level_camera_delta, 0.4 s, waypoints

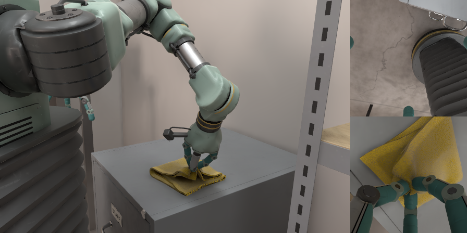R 57 329 720, -15 90 42, 36 -34 87, 4, tips 0 -6 146, 11 7 146, -8 8 145. L -336 235 883, 0 100 0, 98 0 -21, 142, tips 0 82 147, 71 -41 147, -71 -41 147. Camera 394, 0 26 97, 100 -1 0

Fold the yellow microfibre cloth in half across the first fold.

R501521494496499506535t500531476i463479464m534477465 L500500500500500500500
